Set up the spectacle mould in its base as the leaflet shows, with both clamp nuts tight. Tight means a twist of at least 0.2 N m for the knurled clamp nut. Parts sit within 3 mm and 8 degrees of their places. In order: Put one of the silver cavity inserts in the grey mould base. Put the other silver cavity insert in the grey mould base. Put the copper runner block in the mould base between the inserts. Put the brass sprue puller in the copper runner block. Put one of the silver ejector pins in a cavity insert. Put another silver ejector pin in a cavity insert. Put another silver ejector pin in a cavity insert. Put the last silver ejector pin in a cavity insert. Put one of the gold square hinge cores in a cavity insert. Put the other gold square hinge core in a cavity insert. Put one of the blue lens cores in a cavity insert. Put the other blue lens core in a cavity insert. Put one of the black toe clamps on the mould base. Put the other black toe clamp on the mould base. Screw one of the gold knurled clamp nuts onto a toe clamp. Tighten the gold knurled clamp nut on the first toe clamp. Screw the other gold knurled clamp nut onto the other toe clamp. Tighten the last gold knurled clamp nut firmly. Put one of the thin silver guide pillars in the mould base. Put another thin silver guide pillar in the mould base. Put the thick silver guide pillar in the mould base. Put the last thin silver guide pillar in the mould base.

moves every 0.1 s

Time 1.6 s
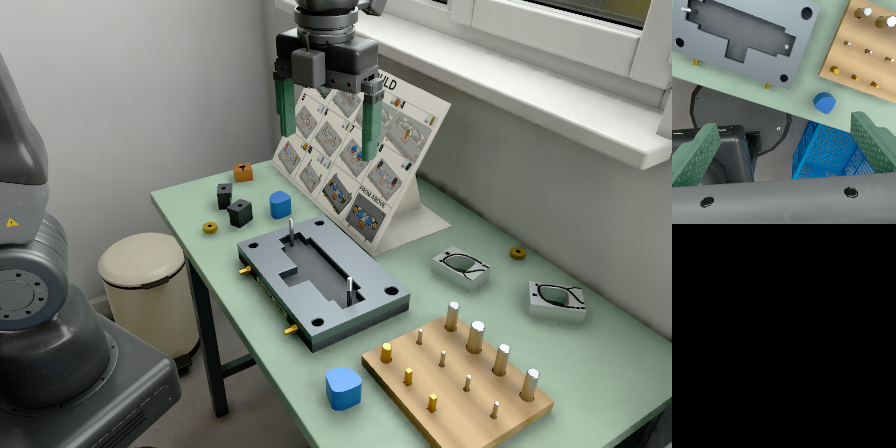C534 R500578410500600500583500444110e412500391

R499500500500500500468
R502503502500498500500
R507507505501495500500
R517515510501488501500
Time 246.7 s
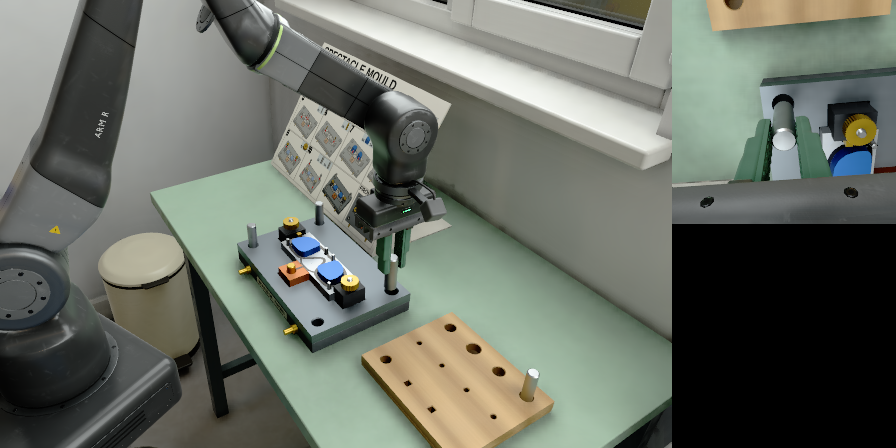C534 R524636424500600500415500448019e457516411

R501503496
R500504498
R500506499
R499508500
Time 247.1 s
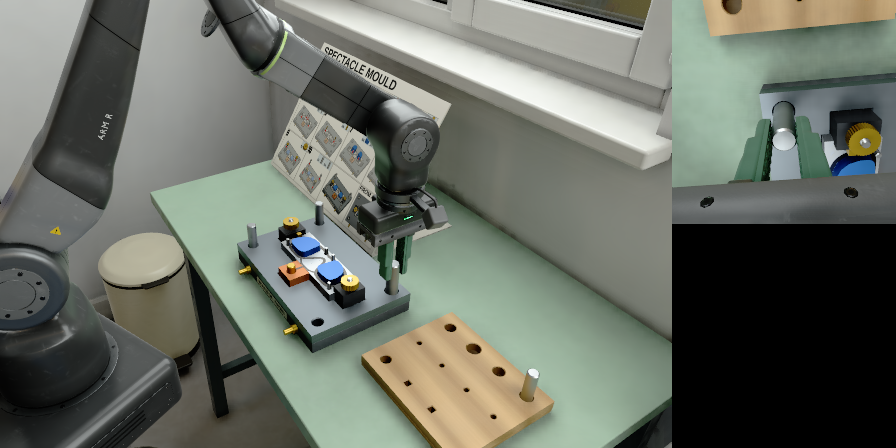C534 R525639423499600500415500448019e458517411

R499510500500500500500
R499506500
hold
hold
R499500499500500500514
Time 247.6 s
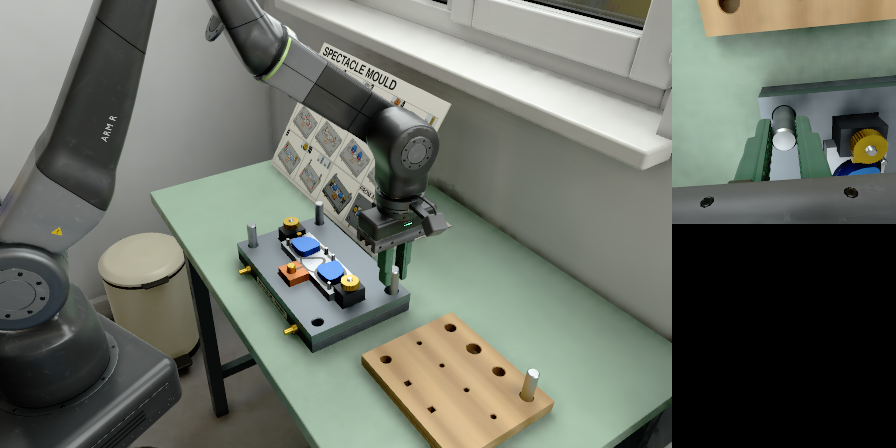C534 R525641423499600500415499448019e460518412

R499500499500500500509
hold
hold
hold
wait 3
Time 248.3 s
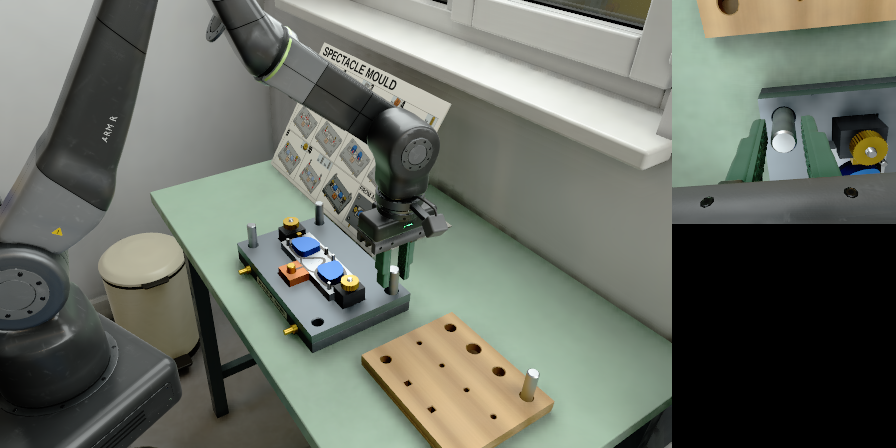C534 R525642422499600500415499448028e460518412

R499492500
R499484500
R499476500
R501471498500500500505
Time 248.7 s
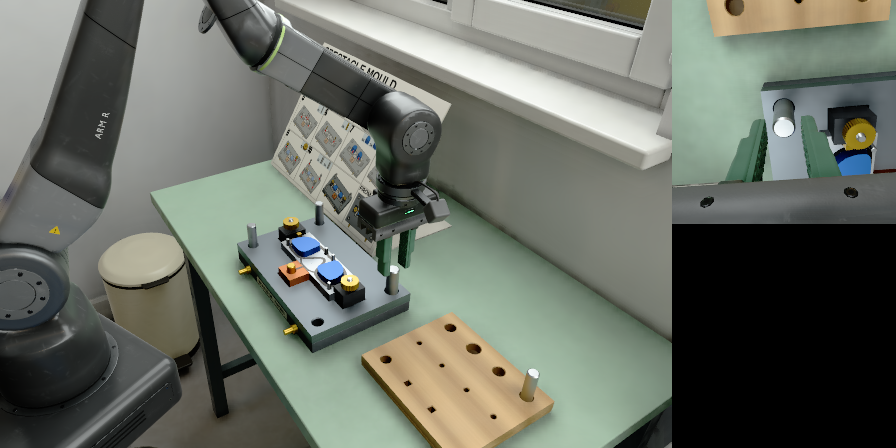C534 R525636423499600500415499448028e457516411

R510473486
R521480473
R530488463
R533494460500500500497
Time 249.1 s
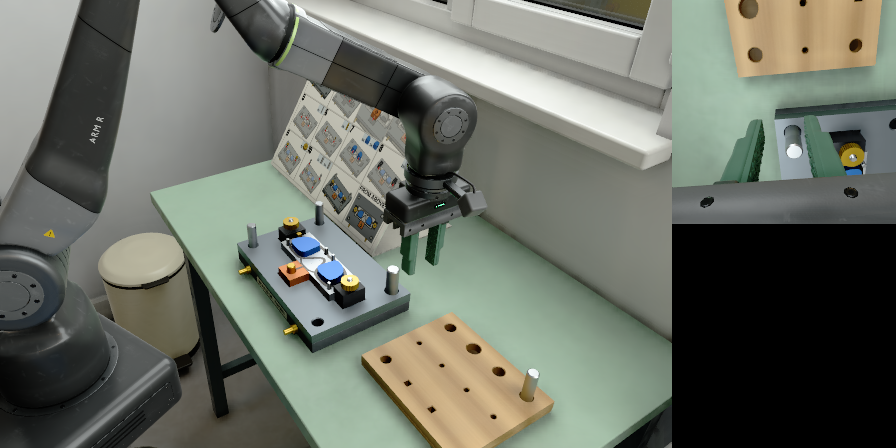C534 R535627411499600500415499448033e458515405

R534497459500500499500
R533497459
R533497458499500499507
R533497458
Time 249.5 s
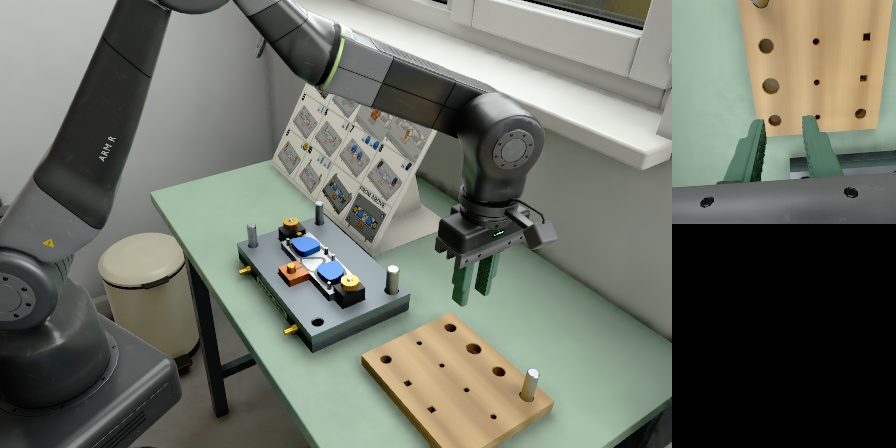C534 R550626393500600500415500448030e468521398

R533497459
R533498460
R529506465
R523514472
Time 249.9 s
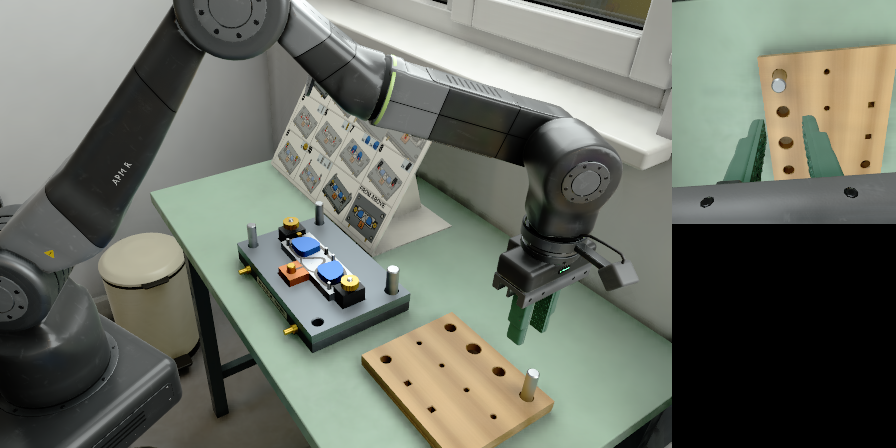C534 R563628377500600500415500448030e479529391

R512518484
R503517494
R499510500
hold
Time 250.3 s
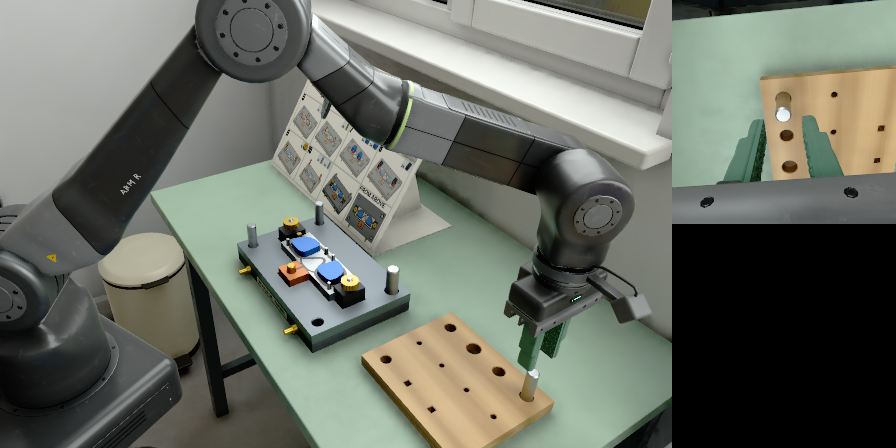C534 R565634374500600500415500448030e484534389

hold
hold
R499505500
R499512500
R499521500
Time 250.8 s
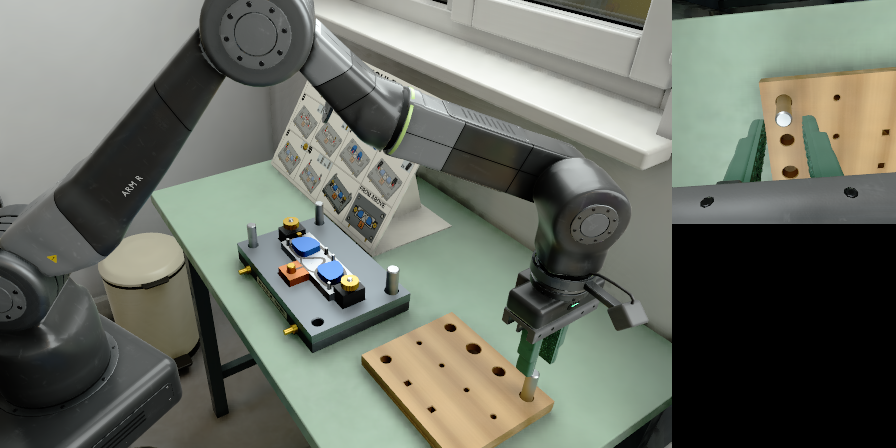C534 R566637374500600500415500448030e484535389

R499524500
R499520500
R499510500
R499503500
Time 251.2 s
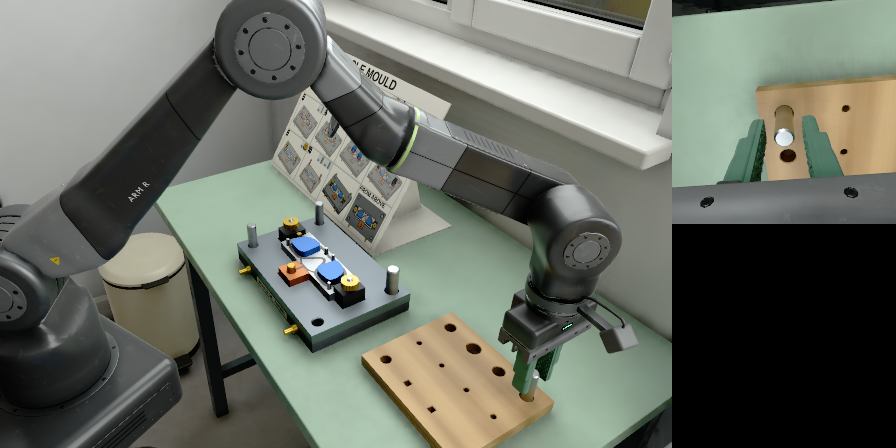C534 R566645374500600500415500448030e487538389

hold
R499500500501501499470
hold
R499499499500500500500
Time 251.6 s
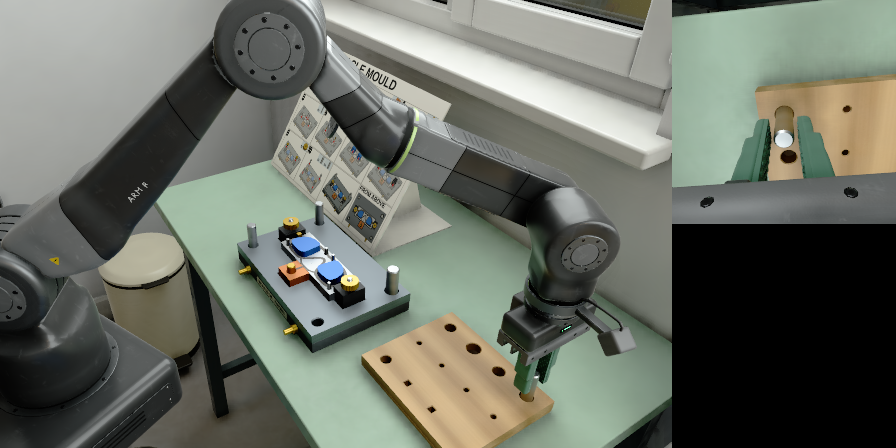C534 R566645374501600501414501448015e487538389

hold
hold
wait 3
R499491500
R498483500
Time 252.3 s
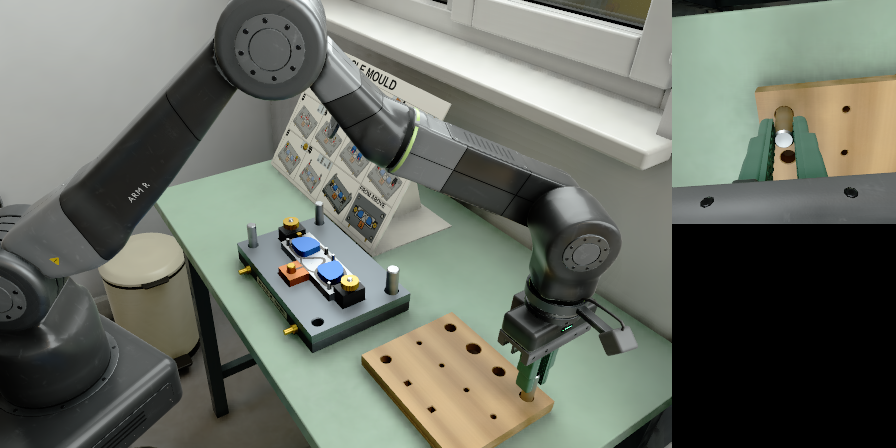C534 R566644374500600500415500448015e487538389

R496472501
R492468503
R476474511
R460485518
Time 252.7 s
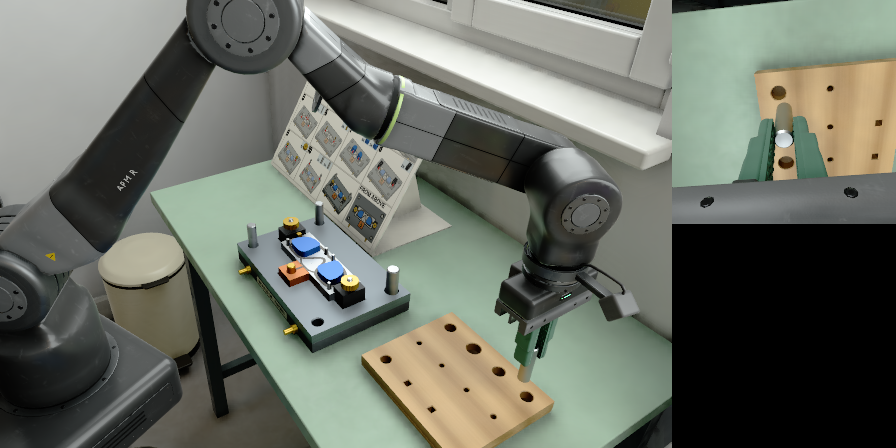C534 R561633376500600500415500448015e480530390

R451492522
R450495522
R450495523
R450495522
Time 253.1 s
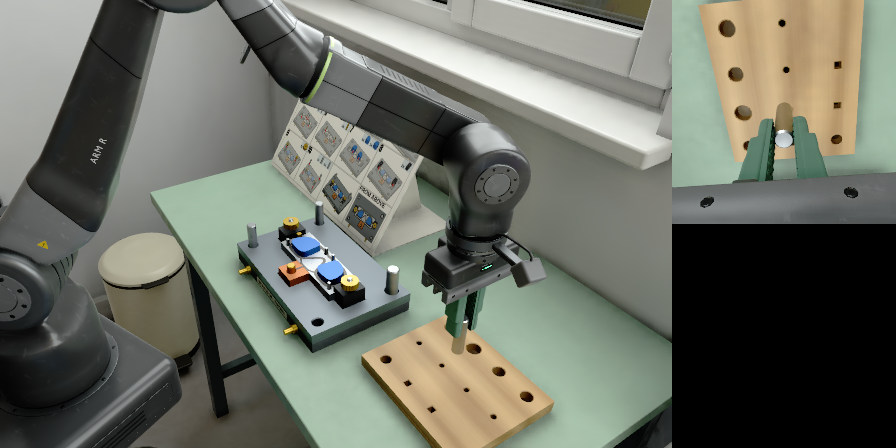C534 R541631386501600500415501448015e465518394

R450495522
R450495522
R450495523
R450495523
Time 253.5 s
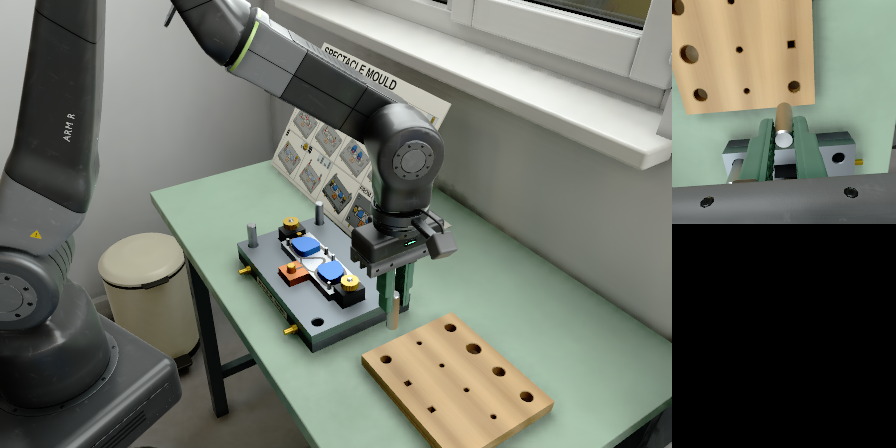C534 R519629395501600500415501448015e449509397

R450495522
R451497521
R457505519
R466514515
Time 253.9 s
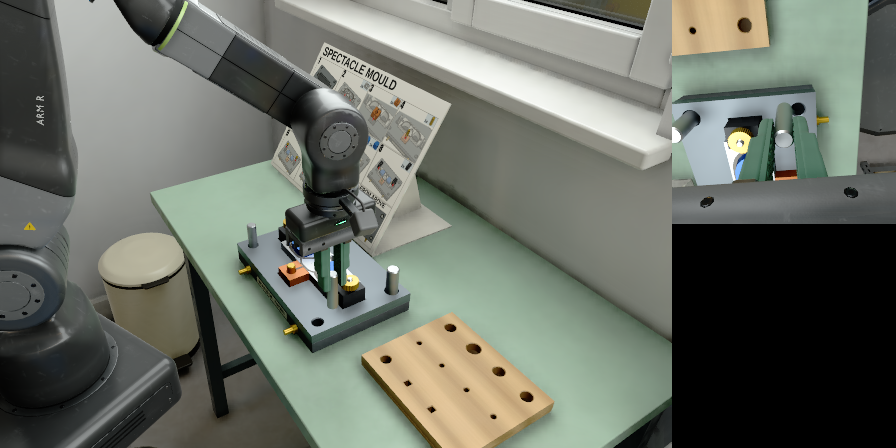C534 R499629404501600500415501448015e434504399

R481519509
R493517503
R499510500
R499503500
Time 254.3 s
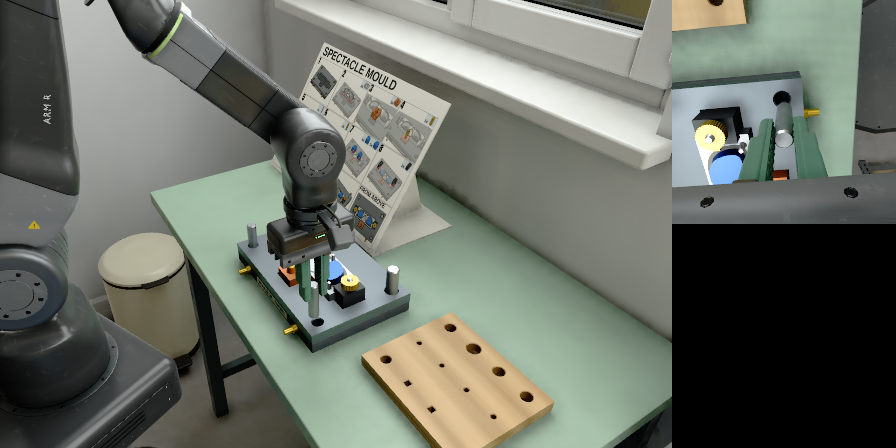C534 R495636407500600500415500448015e436505401

hold
hold
R502500498
R503502496501500500500
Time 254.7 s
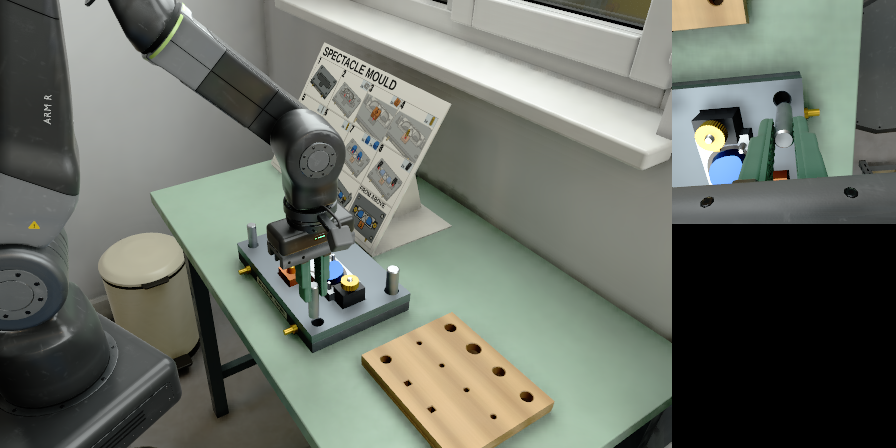C534 R495636406500600500415500448015e437505401

R503503496
R501504497
R500505498
R499507499
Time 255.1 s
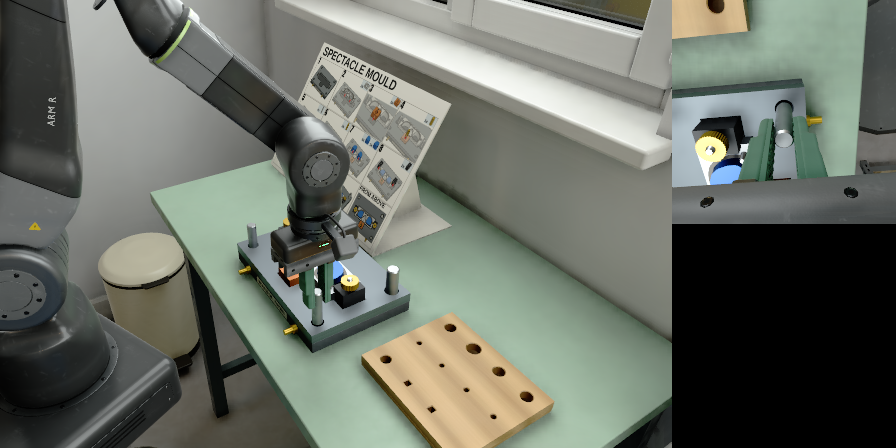C534 R496638405500600501415501448015e439506401

R499509500
R499509501
R500506500
hold
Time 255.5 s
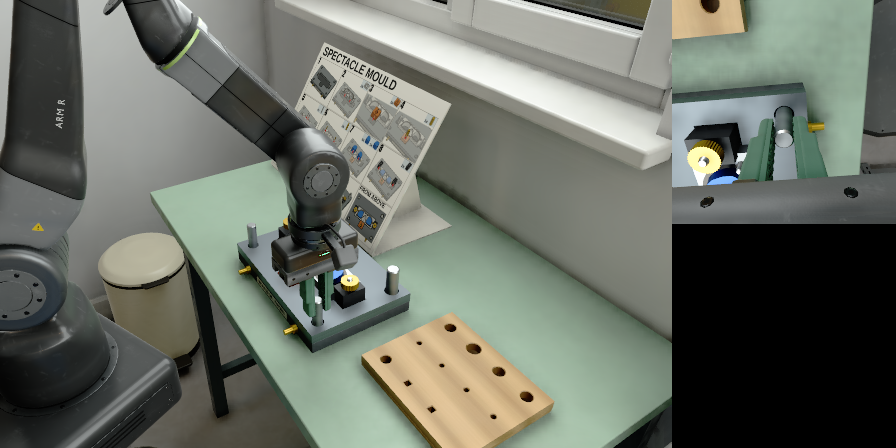C534 R496641405500600501415501448015e442507402

R499500500
hold
R499500500500500500515
R499500500500500500508
hold
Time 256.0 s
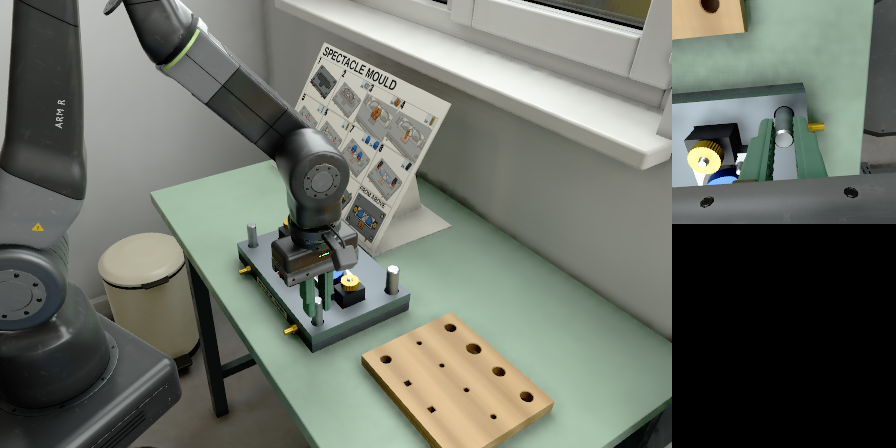C534 R496641405500600501415501448015e442507402

hold
hold
hold
hold
hold
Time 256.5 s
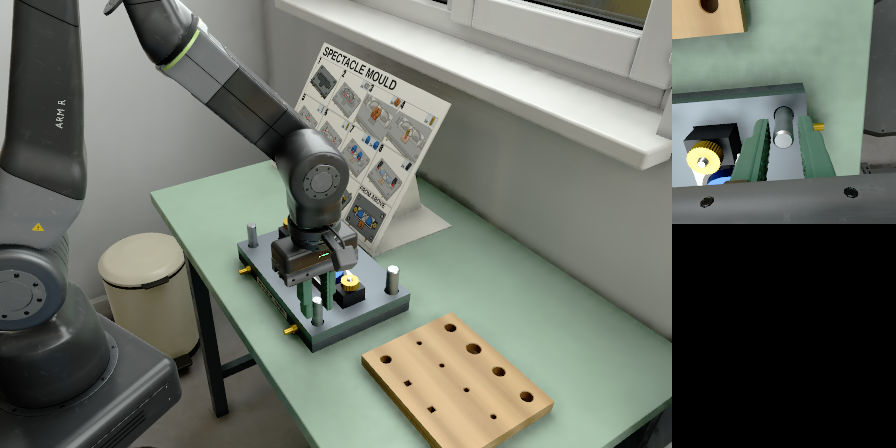C534 R496641405500600501415501448023e442507402

R500493500
R500485500
R499477500
R502472500500500500537
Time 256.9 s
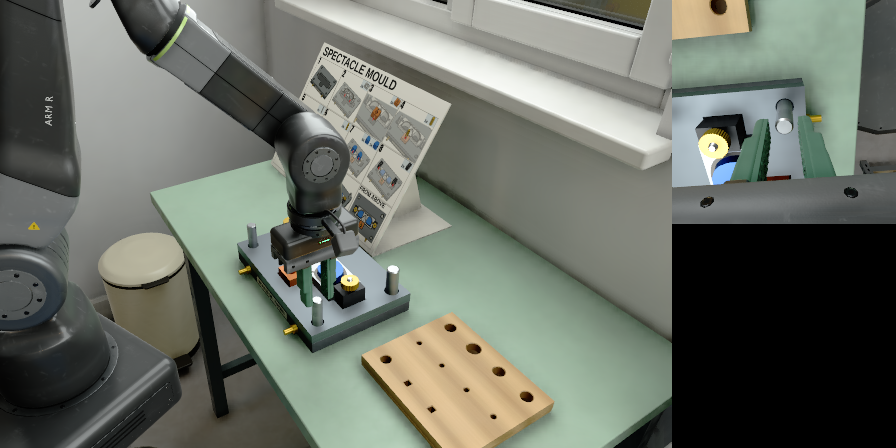C534 R496636405500600501415501448023e438505400

R516471502
R532474503
R542479504
R543484504
